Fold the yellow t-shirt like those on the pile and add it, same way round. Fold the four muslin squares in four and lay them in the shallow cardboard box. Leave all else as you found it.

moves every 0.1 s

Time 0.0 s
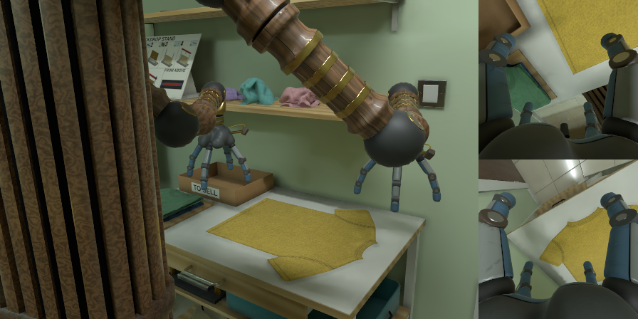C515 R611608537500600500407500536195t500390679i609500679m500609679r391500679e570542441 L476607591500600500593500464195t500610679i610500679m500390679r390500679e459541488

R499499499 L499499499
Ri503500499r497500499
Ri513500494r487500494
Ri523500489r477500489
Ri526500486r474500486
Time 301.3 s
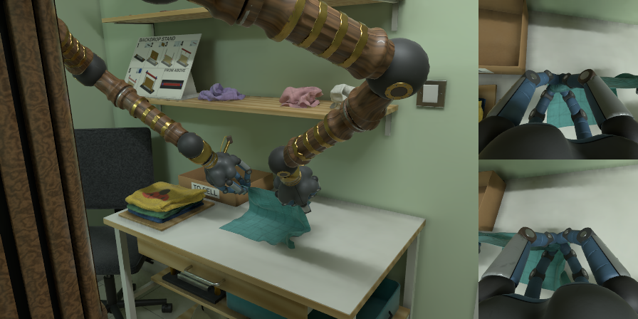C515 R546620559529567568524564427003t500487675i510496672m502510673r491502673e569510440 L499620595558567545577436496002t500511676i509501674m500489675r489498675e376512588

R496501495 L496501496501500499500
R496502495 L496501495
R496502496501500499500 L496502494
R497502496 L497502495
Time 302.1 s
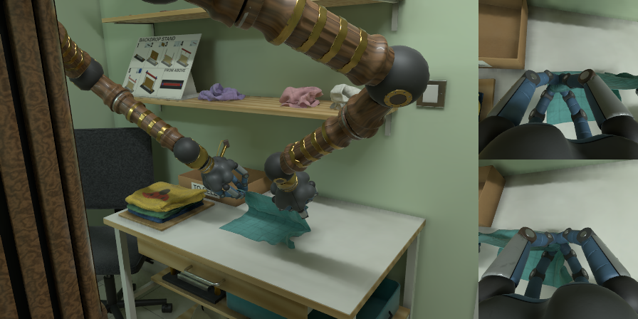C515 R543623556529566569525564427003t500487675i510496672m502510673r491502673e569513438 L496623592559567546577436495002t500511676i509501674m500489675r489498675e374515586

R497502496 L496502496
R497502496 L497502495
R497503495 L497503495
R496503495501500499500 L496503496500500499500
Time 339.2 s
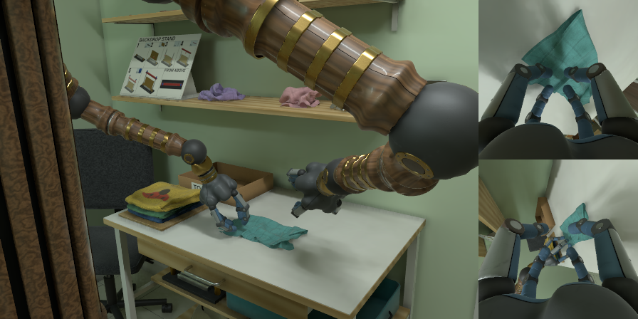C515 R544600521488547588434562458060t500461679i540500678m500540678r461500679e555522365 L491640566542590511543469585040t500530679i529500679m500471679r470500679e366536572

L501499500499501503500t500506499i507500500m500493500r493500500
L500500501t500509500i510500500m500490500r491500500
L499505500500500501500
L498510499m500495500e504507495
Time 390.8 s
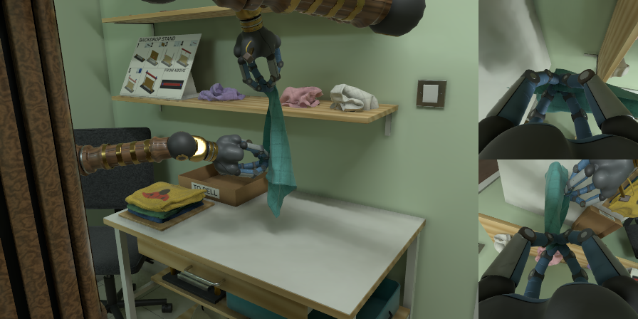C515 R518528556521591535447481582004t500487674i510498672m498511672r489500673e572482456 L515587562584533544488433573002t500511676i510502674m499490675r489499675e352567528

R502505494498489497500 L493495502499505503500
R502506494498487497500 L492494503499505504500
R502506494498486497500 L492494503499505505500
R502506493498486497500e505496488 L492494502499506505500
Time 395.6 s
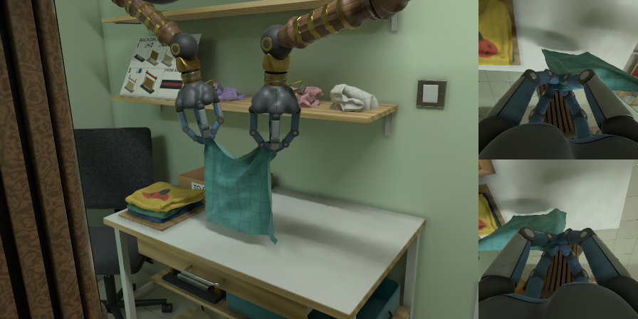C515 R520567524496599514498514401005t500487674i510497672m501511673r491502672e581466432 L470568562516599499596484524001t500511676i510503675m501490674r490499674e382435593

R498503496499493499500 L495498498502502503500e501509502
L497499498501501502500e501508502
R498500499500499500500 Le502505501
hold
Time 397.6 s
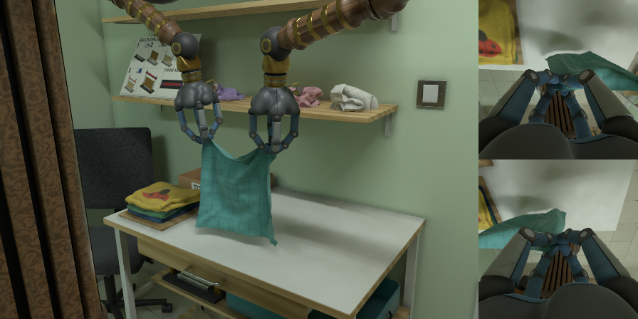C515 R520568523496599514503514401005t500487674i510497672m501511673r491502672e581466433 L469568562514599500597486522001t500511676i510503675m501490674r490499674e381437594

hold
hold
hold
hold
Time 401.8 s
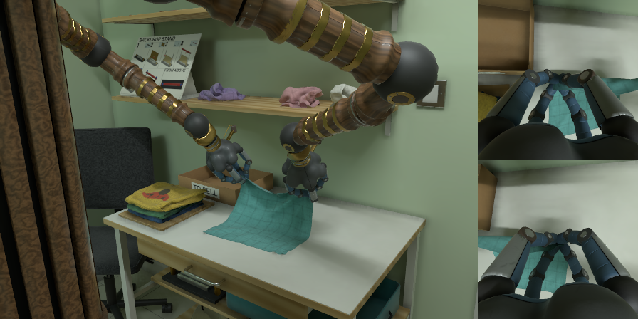C515 R551614561524578558521554419005t500487674i510497672m501512673r491502673e570512433 L497614602550578539584446502001t500511676i510502674m501490675r490499675e380497593

L499499499
hold
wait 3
R500498500
hold
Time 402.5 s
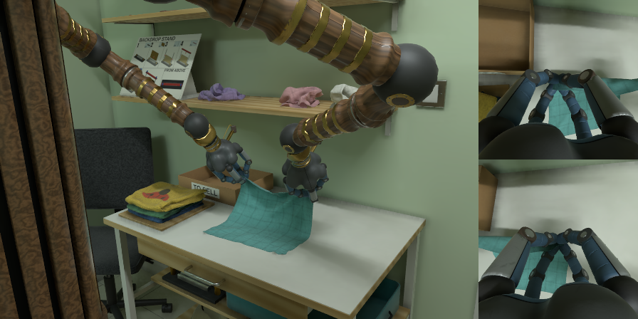C515 R552614561524577559521555419005t500487674i510497672m501512673r491502673e570512433 L497614602550578539584446502001t500511676i510502674m501490675r490499675e380497593

hold
hold
hold
R496502496501501499500 L496501497501500499500
R493504491502501498500 L493504493503500498500
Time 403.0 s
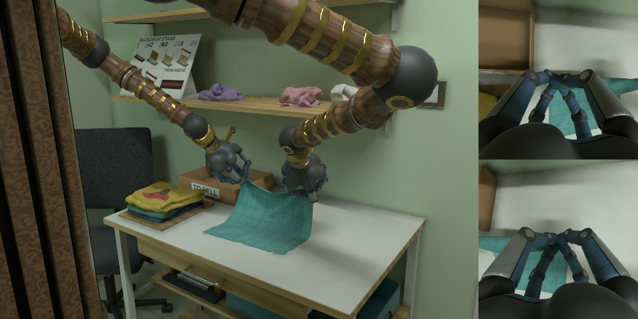C515 R551615560525577559521555419005t500487674i510497672m501512673r491502673e570513432 L496614601550577540583445501001t500511676i510502674m501490675r490499675e379498593

R491506487504500497500 L489506489504500497500
R488508485505500497500 L487508487505500496500
R487509484505501496500 L487509485505500496500
R488511484504501497500 L487510485504500496500
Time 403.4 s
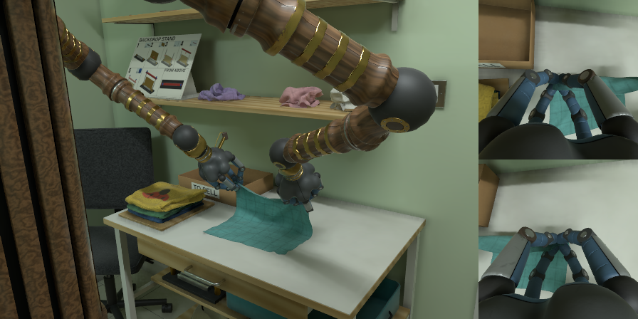C515 R546618553530571564523559423005t500487674i510497672m501512673r491502673e566522424 L491618595554571545580441497001t500511676i510502674m501490675r490499675e372507589

R488511486503500498500 L487511486503499497500
R489511486502500498500 L488511485502500498500
R490512486502500498500e489518487 L488512485502500499500
R490512486502501499500 L488512485502499498500
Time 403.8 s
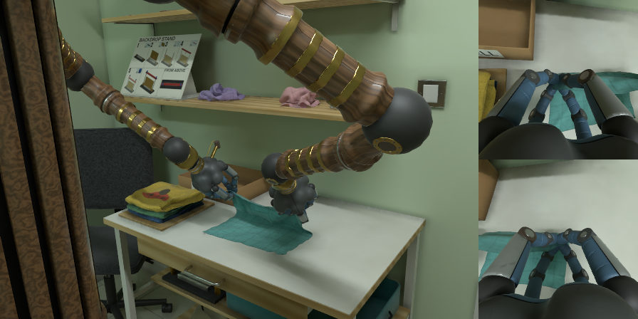C515 R542624547531568566525561425005t500487674i510497672m501512673r491502673e562529417 L486623589556568547579439495001t500511676i510502674m501490675r490498675e367515585

R489512487502501499500 L488512485502500498500
R489512487502500498500 L487513486502500499500e490518489
R490513487502500498500 L488513486502500499500
R490513487 L489513486502500499500
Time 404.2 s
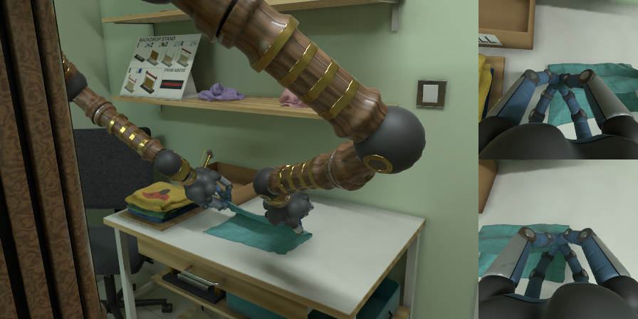C515 R537629542533566568525563427005t500487674i510497672m501512673r491502673e558536411 L481629583557566549578437494001t500511676i510502674m501490675r490498675e362523581

R490513487501500499500 L489513486501500499500
R490514487501500499500 L489514487501499499500
R491513488501500499500 L489514487
R491513488501500499500e489512492 L489514487501500499500
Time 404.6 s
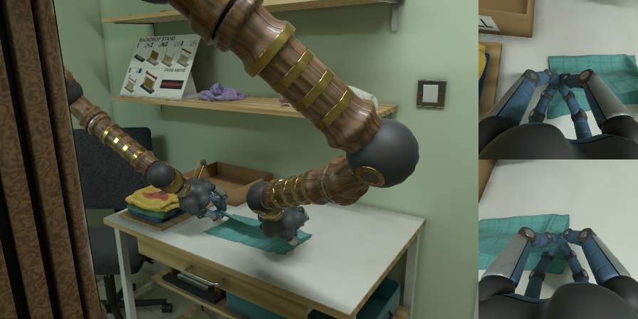C515 R534635536534564569526564428005t500487674i510497672m501512673r491502673e554540408 L477635577558564550577436493001t500511676i510502674m501490675r490498675e359529576

R491513490e488511492 L490513488
R492511491501500499500e491509495 L492511490501500499500
R495508493 L494508492
R496506495 L496505495
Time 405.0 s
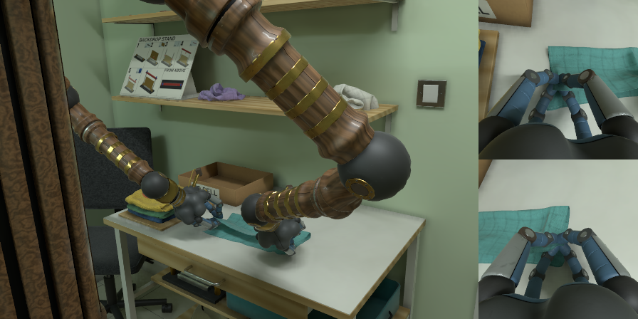C515 R531640533535563569527564428005t500487674i510497672m501512673r491502673e550544404 L474640573559563551576435493001t500511676i510502674m501490675r490498675e357534573

R498502497 L498502498
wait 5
Lt500484489i477498484m499523483r524502483
Lt500485490i478498485m499522484r523502484
Lt500489493i483498490m499517489r517502489
L499499499t500491495i487498493m499513492r513502492
Rt500512493i484503489m499482488r517498488 Lt500493496i489498494m499511493r512502493
Rt500510495i487503492m499485491r514498491 Lt500498498i497498498m499504497r504502497
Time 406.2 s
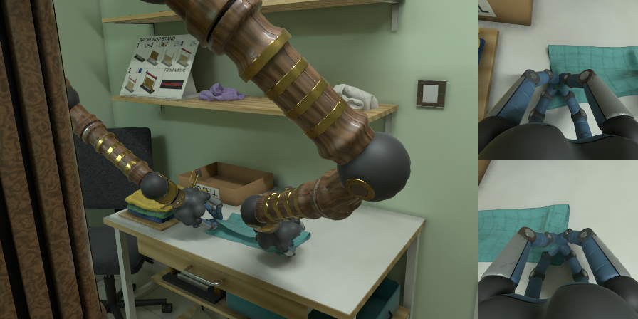C515 R531640532534563569527564428005t500487674i510497672m501512673r490502673e550544404 L474640573558563551576435493003t500512676i511502675m500489675r489498676e357534572

R499499499t500508495i489503493m499487492r512498492 L499499499t500507501i507498502m500493502r493502502
Rt500502499i497503499m499496498r503498498 Lt500509503i511498504m500489504r489501504
Rt500494503i508503505m499506504r492498504 Lt500509503i511498504m500489504r489501504
Rt500492504i512503506m499509505r488498506 Lt500504502i507499503r494500502
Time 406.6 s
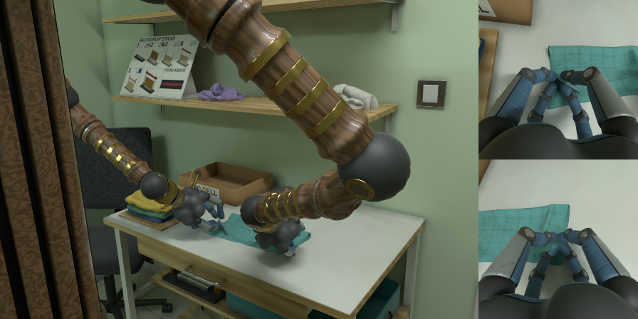C515 R531640532534563569527564428010t500485676i512498674m501514675r488501674e549544404 L474640573558563551576435493021t500521679i520500678m500480678r480500679e357534572

Rt500490503i515503505m499512504r485499505 L499499499t500504500i505500501m500495501r495500500
R499498499t500494502i509501503m500508502r491500503 Li502500500r497500500
Ri504500501r496500501 Lr498500500
Rm500501500
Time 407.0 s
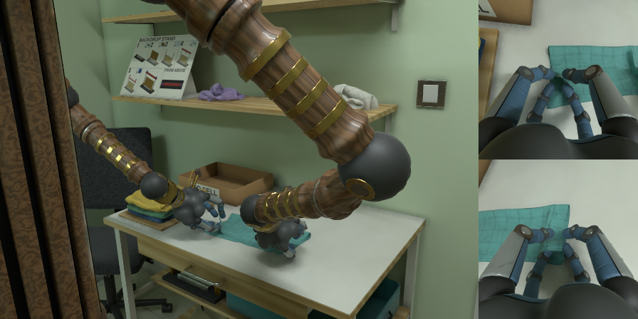C515 R530640532534563569527564428029t500475679i524500679m500525679r475500679e550544404 L473640573558563551576435493030t500525679i524500679m500475679r476500679e357534572

Rt500498500i503500500m500503500r498500500 L499499499t500502500i503500500m500497500r497500500
R500499499501500500500 L499498498
Rt500496500i504500500m500504500r496500500 L499498498501500500500t500504500i505500500m500496500r495500500
R499498498i503500500m500503500r496500500 L499498499
R496497496t500496500i504500500m500504500r496500500 L497498496t500504500i505500500m500496500r496500500
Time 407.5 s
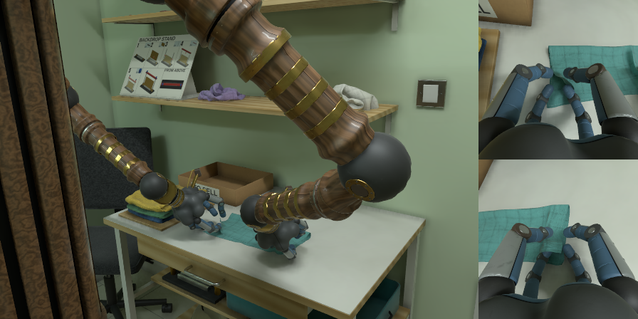C515 R530640532534563570527565429037t500472679i528500679m500528679r472500679e550544403 L473640572558563552576436492037t500528679i528500679m500472679r471500679e356534572

R493497491r497500500 L492497490t500503500i503500500
R488495485500501501500t500497500i503500500m500503500r497500500 L488494485t500503500i503500500m500497500r497500500
R484490481e498499485 L485490481499500500500e489499497
R488485483501503503500t500498500i502500500m500502500r498500500 L488486483498500502500t500503500i503500500m500497500r497500500e492495501
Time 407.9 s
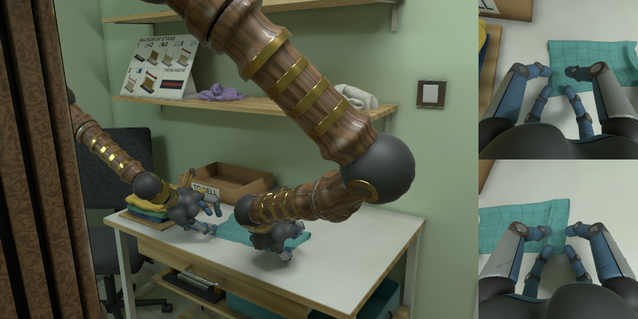C515 R526637526534563570525565429044t500468679i532500679m500532679r468500679e549544398 L469637566558563551576436493044t500532679i532500679m500468679r468500679e353534572

R495480491503506507500 L497481492497499504500
R502475498504508510500t500498500i502500500m500502500r498500500 L505478497496500505500t500503500i503500500m500497500r497500500
R505470500504509511500 L508476498495500505500
R505466500503509510500i502500500m500502500r498500500e503494487 L509477497495500506500t500503500i503500500m500497500r497500500
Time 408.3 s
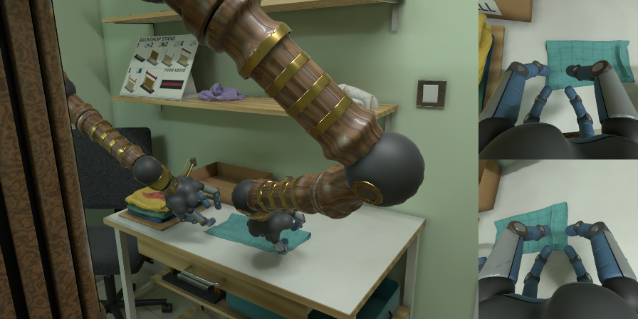C515 R526626524533564569508571430047t500466679i533500679m500534679r467500679e550541392 L469628564554570547580440497050t500535679i535500679m500465679r465500679e354527577

R505465499503509510500m500501500e502494487 L510480496496500506500
R505465499504508509500e502494487 L510485496497500505500t500503500i503500500m500497500r497500500
R506467499505508508500 L510491497497500504500
R508469500505508508500 L512495496497500504500t500502500i503500500m500497500r497500500
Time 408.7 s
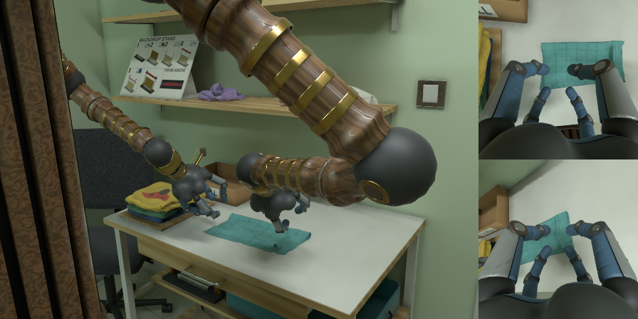C515 R528611524533566568488574434049t500466679i535500679m500534679r465500679e551539386 L474622562548577543585447500056t500538679i538500679m500462679r462500679e361522582

R509469500505508508500 L514496497498499504500i502500500r498500500e519499502
R510468500505508508500e497498489 L516496497498499504500t500502500i502500500m500498500r498500500e520500501
R511468500505508507500e497500490 L517497496498500504500e523499502
R511468501505508507500e498499493 L518497497498500504500t500502500i502500500m500498500r498500500
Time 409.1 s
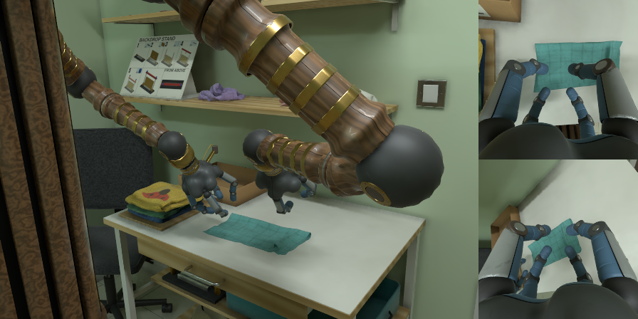C515 R533597524533565569471576442049t500466679i535500679m500534679r465500679e550537381 L481621561543581540588453502061t500540679i540500679m500460679r460500679e370521583

R512468502506508508500e499498494 L519497497498500504500i502500500r498500500
R512467503506508508500e499499496 L519497498498500504500t500502500i503500500m500497500r497500500
R512467503505508507500e499501498 L518498498497499503500
R511467503505508507500e498502501 L517498499497499503500t500502500i502500500m500497500r498500500
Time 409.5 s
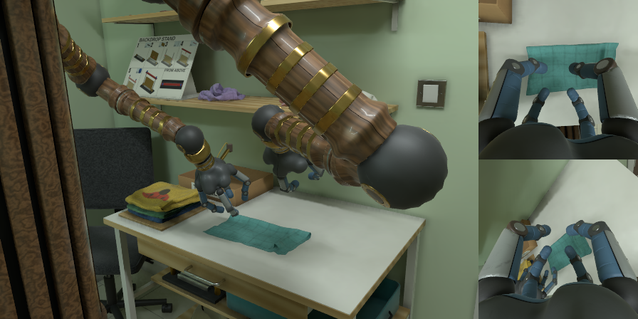C515 R539583525533564569454575453049t500466679i535500679m500534679r465500679e550537378 L489621560537585537591458505065t500542679i543500679m500458679r457500679e381520583

R510468504505508508500e498503502 L516498499498500504500t500502500
R510468505505508508500e499504505 L515498500498500504500t500502500i502500500r498500500
R509468505505507507500e500503508 L514499500498500503500
R507468506504506506500e501503510 L512499501499500502500
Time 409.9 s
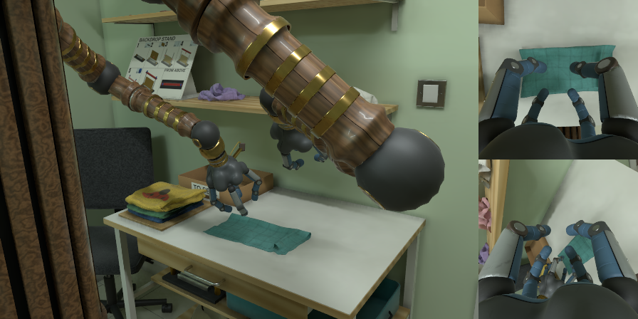C515 R544569528534563570440572464049t500466679i535500679m500534679r465500679e549538379 L497620560532588534593464506069t500545679i545500679m500456679r455500679e390519583

R507467506504506506500e502503512 L511500501499500502500
R508468507504506506500e504502513 L512501501499500502500t500501500i501500500m500499500r499500500
R508468507504506505500e505501515 L511503501499500502500
R508467507504506505500e505500516 L511503501499500502500t500501500i501500500m500498500r499500500
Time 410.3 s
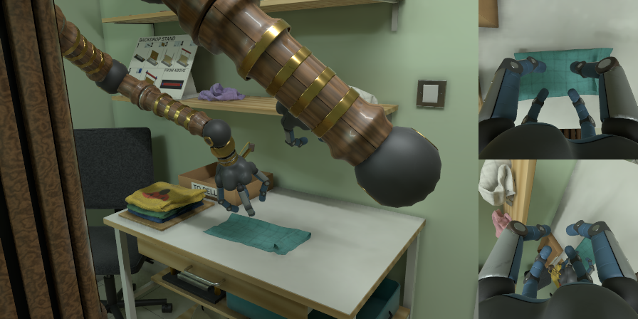C515 R548555531534563570430567474049t500466679i535500679m500534679r465500679e551538385 L502621561529590533594467507071t500545679i545500679m500455679r455500679e396518582

R508468507504506506500e506500517 L510504502499499502500t500501500
R507468508504505506500e507499519 L510505502499499502500
R507468509504505506500 L510505503499500502500
R507470509504505505500 L509505503499500502500t500501500i501500500r499500500
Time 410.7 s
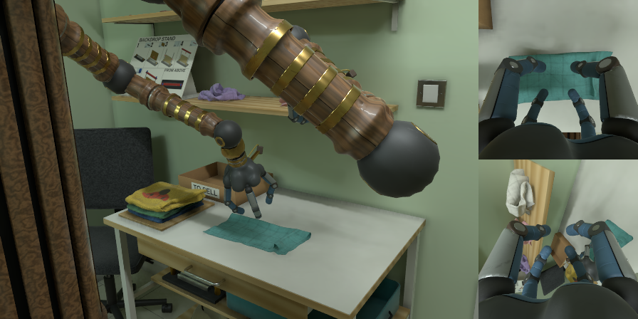C515 R552541534533562571422560483049t500466679i535500679m500534679r465500679e554537392 L507624562525591532595471508073t500546679i546500679m500454679r454500679e403518580

R506473508503505504500 L507505503499500502500
R504478506503504504500 L506504502499500501500
R502484504502503503500 L503502501
R501489502502502501500 L501501500500500500500
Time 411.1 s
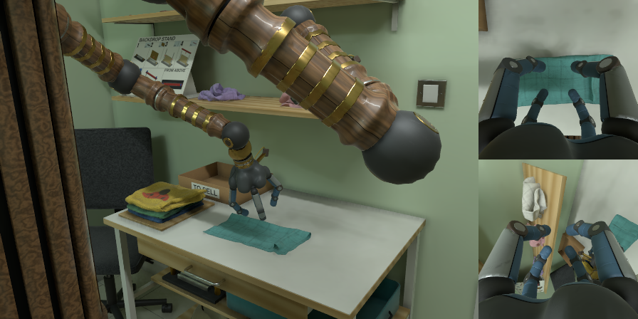C515 R555531537533562571417555490049t500466679i535500679m500534679r465500679e557535399 L510626563523592530596473509074t500547679i547500679m500454679r453500679e406519579

hold
hold
hold
hold
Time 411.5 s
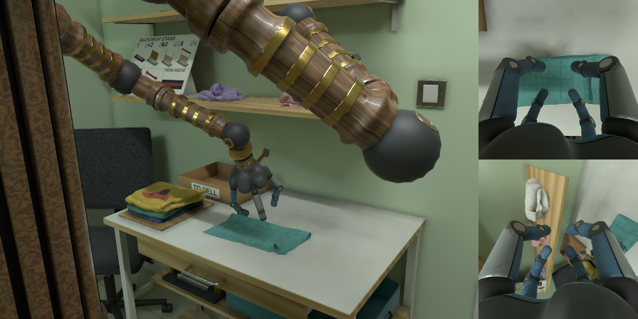C515 R555530538534561571417556492049t500466679i535500679m500534679r465500679e557535399 L511626563523592530596473509074t500547679i547500679m500454679r453500679e407519579

hold
R497500501 L498499501
hold
hold
hold
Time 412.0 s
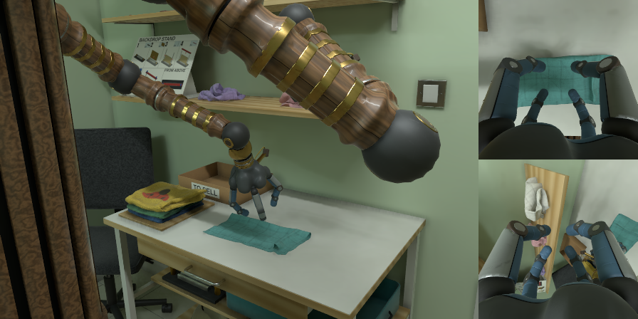C515 R554530538534561571417556492049t500466679i535500679m500534679r465500679e557535399 L510626563523592530596473509074t500547679i547500679m500454679r453500679e406519579

L499504500
L499508500
L500513499
L501516499499500500500
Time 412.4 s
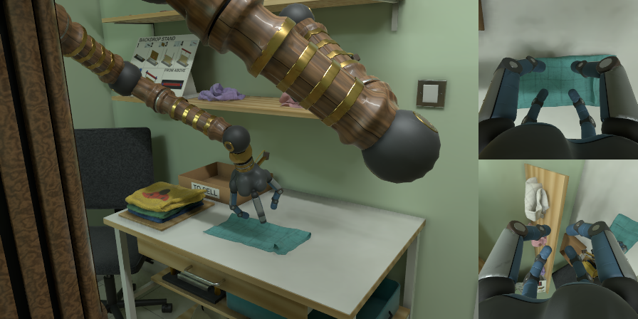C515 R555530538534561571417556492049t500466679i535500679m500534679r465500679e557535399 L511630563523592530596473509074t500547679i547500679m500454679r453500679e407520578

L501517499
L500516500
L500515499
L500513499
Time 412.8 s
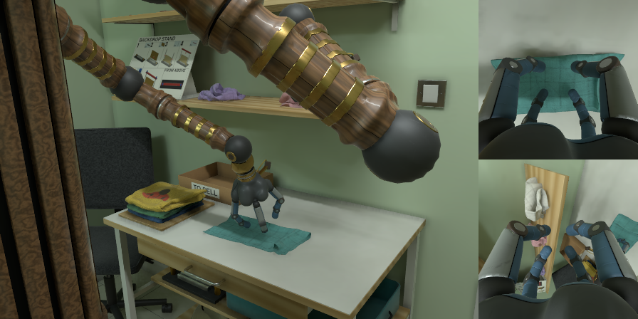C515 R555530538534561571417556492049t500466679i535500679m500534679r465500679e557535399 L511638563522593530596474509074t500547679i547500679m500454679r453500679e409524575

L500510500
L500507500
hold
hold
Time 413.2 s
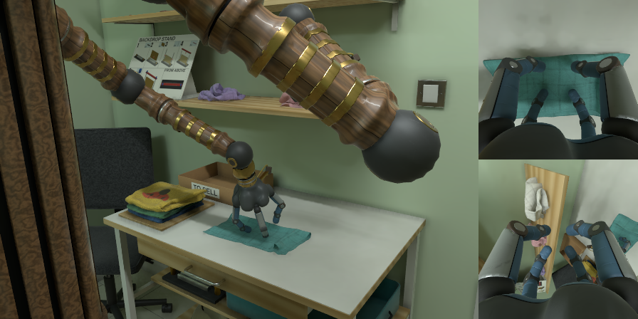C515 R555530538534561571417556492049t500466679i535500679m500534679r465500679e557535399 L512641563523593530596474509074t500547679i547500679m500454679r453500679e410526573

L498499500
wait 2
L499500499
L499501499
L499502500
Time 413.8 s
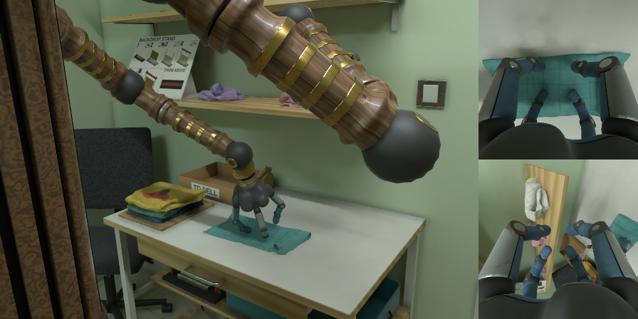C515 R555530538534561571417556492049t500466679i535500679m500534679r465500679e557535399 L512642563523593530596474509074t500547679i547500679m500454679r453500679e410526573

hold
L498500500
L498501500m500499500
L499502500
Lm499498500
L499502500
R498499500 Lm499497500r498499500
